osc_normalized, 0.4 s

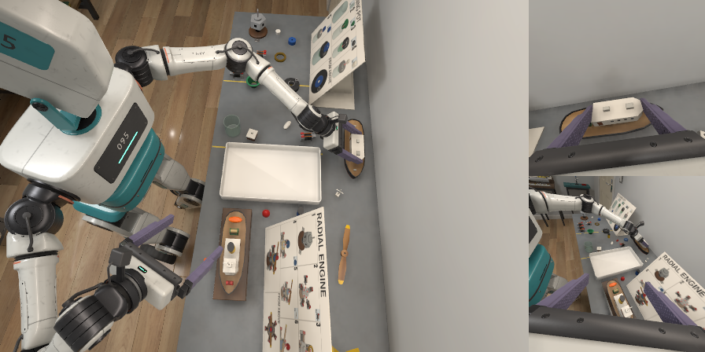R 410 -167 348, 19 73 -65, 97 -24 2, 128. L 774 363 64, 77 17 -62, 21 -98 -1, 107. Base. Camera 602 -244 1004, -12 38 -92, 95 31 1

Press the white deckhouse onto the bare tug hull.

[0.000, 0.000, 0.000, 0.000, 0.000, 0.000, -1.00, 0.003, -0.007, -0.042, 0.000, 0.000, 0.000, -0.52, 0.000, 0.000, 0.000]
